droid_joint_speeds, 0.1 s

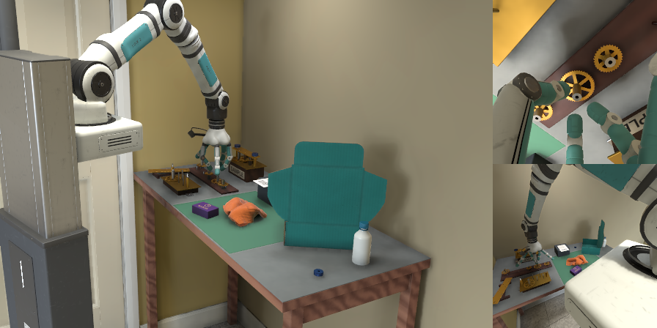R joints -10 53 90 0 37 32, 628 104 74, -1 0 -100, 93 -38 -1, 28, tips 0 -22 146, 112 -36 130, 13 18 147, -13 18 147, -112 -36 130. Torso joints 803. Camera -653 -1302 663, 69 67 -29, 70 -71 2

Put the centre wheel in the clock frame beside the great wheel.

[0.02, 0.10, -0.04, 0.00, -0.06, -0.02, 0.82, 0.000, 0.000, 0.000, 0.000, 0.000, 0.000, 0.000, 0.000, 0.000, 0.000, 0.000, 0.000, 0.000, 0.000, 0.000, 0.000]
